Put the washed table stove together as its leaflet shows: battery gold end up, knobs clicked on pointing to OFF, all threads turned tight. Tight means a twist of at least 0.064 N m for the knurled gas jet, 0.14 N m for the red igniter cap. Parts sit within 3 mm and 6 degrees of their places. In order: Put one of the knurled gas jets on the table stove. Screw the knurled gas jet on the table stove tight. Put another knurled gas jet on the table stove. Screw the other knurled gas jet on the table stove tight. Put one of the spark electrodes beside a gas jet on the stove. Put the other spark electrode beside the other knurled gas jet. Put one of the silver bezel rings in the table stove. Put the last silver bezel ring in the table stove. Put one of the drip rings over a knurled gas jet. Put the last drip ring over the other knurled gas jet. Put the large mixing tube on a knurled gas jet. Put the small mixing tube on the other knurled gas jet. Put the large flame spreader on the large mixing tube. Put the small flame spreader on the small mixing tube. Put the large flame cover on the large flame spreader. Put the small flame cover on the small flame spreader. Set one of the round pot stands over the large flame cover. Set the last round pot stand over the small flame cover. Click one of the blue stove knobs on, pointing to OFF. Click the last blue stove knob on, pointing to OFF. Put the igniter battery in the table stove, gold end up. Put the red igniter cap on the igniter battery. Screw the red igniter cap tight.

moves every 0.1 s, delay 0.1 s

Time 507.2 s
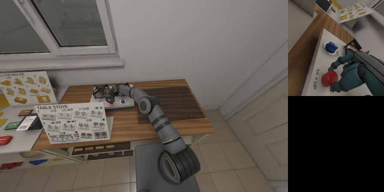C549 R430664383500600500406500534008t501524605i524553605m506537559e509596324 E494549

Rt513509497i493491496
Ri494490496
Rt511512497i496489497
hold
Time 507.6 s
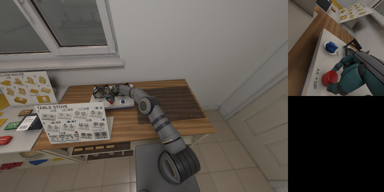C549 R430664383500600500406500534014t508520605i515556605m506537559e509596324 E494549

Rt503498500i498502500
Rt501495500i499505500
Rt499495500i501504500
Rt494498500i507502500
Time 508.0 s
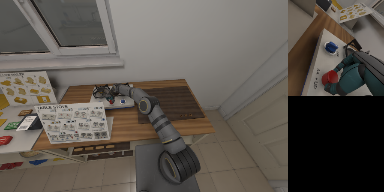C549 R430664383500600500406500534019t512517605i512560605m506537559e509596324 E494549

R501500500t487503500i512497500
Rt485507500i515493500
Rt489509499i510492499
Rt498510500i503491499
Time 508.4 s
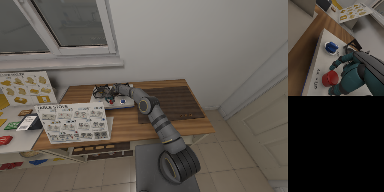C549 R430664383500600500406500534016t498519605i526557606m506537559e509596324 E494549

Rt506512500i495489498
Rt510513499i493488497
Rt511508500i494491498
Ri494492497
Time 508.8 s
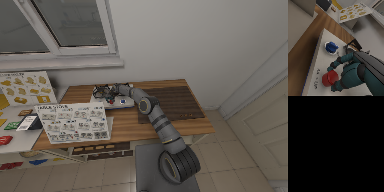C549 R430664383500600500406500534005t498527605i527551605m506537559e509596324 E494549

Rt511506499
Rt511507498i493492496
R501499500t512508498i493492496
Rt512509497i492491496
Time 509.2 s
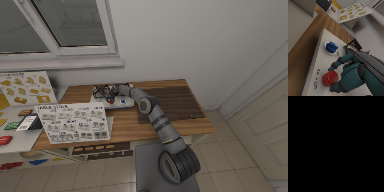C549 R430664383500600500406500534010t502523605i523553605m506537559e509596324 E494549

Rt512510497i493491496
Rt511512497i495490497
Ri497489497
Rt503499500i497502500
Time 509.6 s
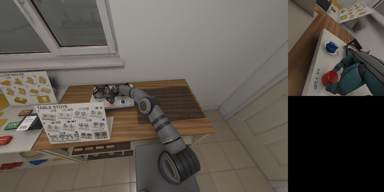C549 R430664383500600500406500533015t510520605i514556605m506537559e509596324 E494549

Rt501496500i498504500
Rt500496500i500505500
Rt496497500i505503500
Rt489501500i511499500
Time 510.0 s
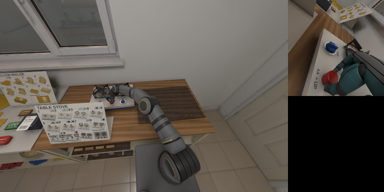C549 R430664383500600500406500534020t512516605i513561605m506537559e509596324 E494549

Rt485505500i515494500
Rt486508499i512493500
Rt494509499i505492499
Rt503512499i497490498
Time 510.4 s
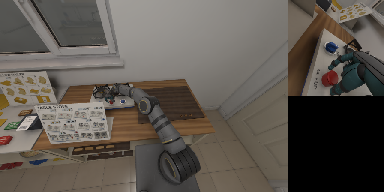C549 R430664383500600500406500534016t498519605i527557606m506537559e509596324 E494549

Rt509513500i493487497
Rt511508501i494490498
Rt510507500
Rt511507499i494492497
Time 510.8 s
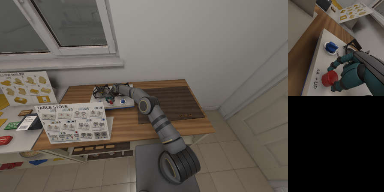C549 R430664383500600500406500534006t499526605i526551605m506537559e509596324 E494549

Ri493492496
Rt511507498i492492496
Rt512508498i493491496
Rt512510497i493491496
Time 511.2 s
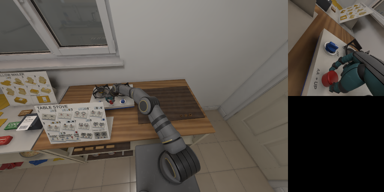C549 R430664383500600500406500533011t502522605i521554605m506537559e509596324 E494549

Rt512511497
Ri496489497
Rt504500500i496501500
Rt503497500i498503500
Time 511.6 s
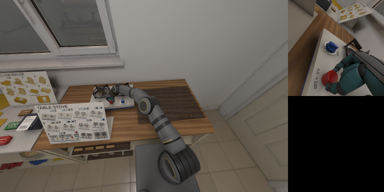C549 R430664383500600500406500534015t510520605i514557605m506537559e509596324 E494549

Rt501495500i499505500
Rt499497500i503503500
Rt492500500i508501500
Rt486504500i513496500
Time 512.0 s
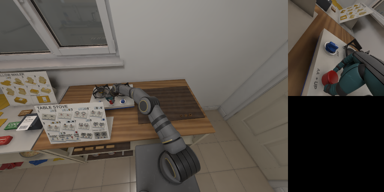C549 R430664383500600500406500534021t511516605i514561605m506537559e509596324 E494549

Rt485507499i514493500
Rt491508499i509492500
Rt500510500i501491499
Rt507512500i494488497
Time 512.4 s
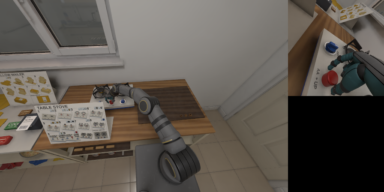C549 R430664383500600500406500534011t496522604i529554605m506537559e509596324 E494549

Rt510513499i493488496
Rt510508500i494491497
Rt510507499
Rt511507499i493492497
Rt512507498i493492496
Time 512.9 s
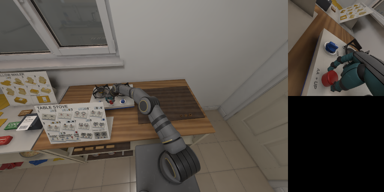C549 R430664383500600500406500534007t499525605i526551605m506537559e509596324 E494549

Rt512508498i492492496
Rt512510497i493491496
R501499500t512511497i494490497
Ri495489497
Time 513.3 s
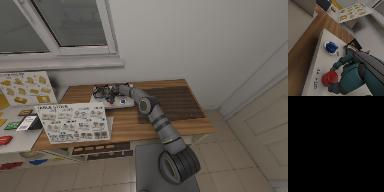C549 R430664383500600500406500534013t505521605i519555605m506537559e509596324 E494549

Rt509512497
Rt503498500i497502500
Rt501495500i499505500
Ri501505500
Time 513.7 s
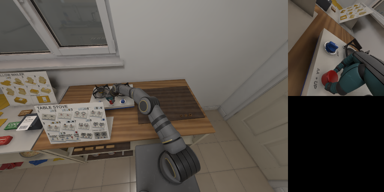C549 R430664383500600500406500534016t512519605i512557605m506537559e509596324 E494549

Rt495498500i506502500
Rt488502500i512498500
Rt485506500i515494500
Rt488509500i511492500
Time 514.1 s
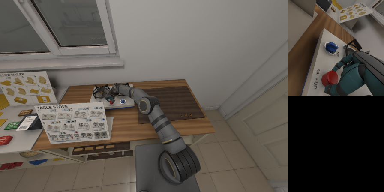C549 R430664383500600500406500534021t507516605i518561605m506537559e509596324 E494549

Rt496510499i504491499
Rt505512500i497489498
Rt510513499i493487497
Rt511508500i493491497
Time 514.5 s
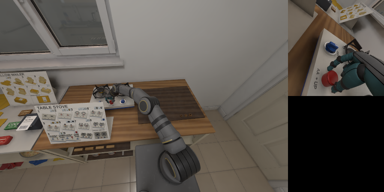C549 R430664383500600500406500534008t496524605i528552605m506537559e509596324 E494549

hold
Rt511506500
Rt511507499i494492497
Rt512508498i493492496
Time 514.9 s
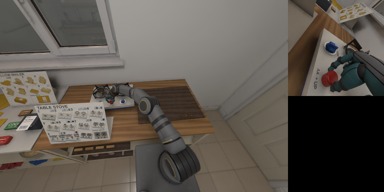C549 R430664383500600500406500534008t500525605i525552605m506537559e509596324 E494549

Rt512509497i492491496
Rt512510497i493491496
Rt511511497i494490497
hold
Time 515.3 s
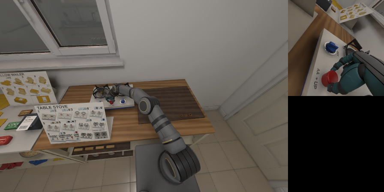C549 R430664383500600500406500533013t506521605i518555605m506537559e509596324 E494549

Rt504499500i497501500
Rt502497500i499504500
Rt500496500i499505500
Rt497497500i503503500
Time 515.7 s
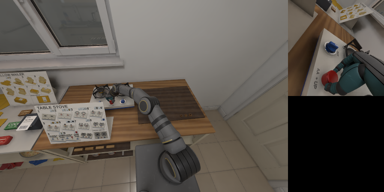C549 R430664383500600500406500534017t512518605i513558605m506537559e509596324 E494549

R501500500t490500500i509500500
Rt485504500i514495500
Rt485508499i513493500
Rt493509499i507492499
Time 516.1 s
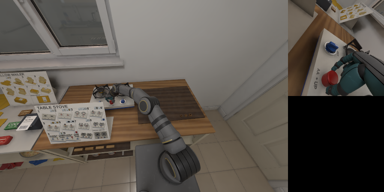C549 R430664383500600500406500534020t503516605i521560606m506537559e509596324 E494549

Rt502511499i499490498
Rt509513499i494488497
Rt510512499i493488497
Rt510507500i494491498
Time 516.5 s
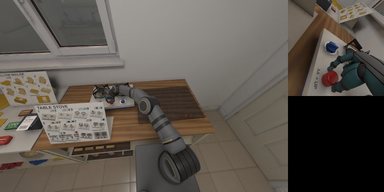C549 R430664383500600500406500534005t498526604i527551605m506537559e509596324 E494549

Rt510506500i494492497
Rt511506499i493492496
Rt512507498i493492496
Rt512508498i493491497
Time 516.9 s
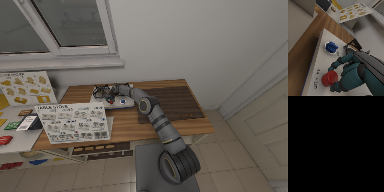C549 R430664383500600500406500534007t500525605i525552605m506537559e509596324 E494549

Rt512510498i494491497
Rt511511497i494490496
Rt510512497
Ri498489497
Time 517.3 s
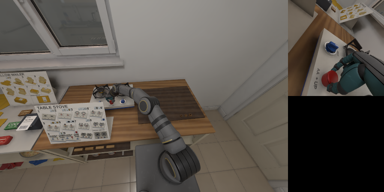C549 R430664383500600500406500534014t507520605i516556605m506537559e509596324 E494549

Rt502498499i498503500
Rt501496499i499505500
Rt499496500i501505500
Rt494498500i507502500
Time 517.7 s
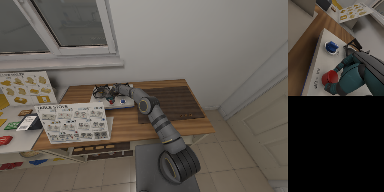C549 R430664383500600500406500534018t511518604i512559605m506537559e509596324 E494549

Rt487503500i512497500
Rt485507500i515493500
Rt489509500i510492500
Rt498510500i503491499
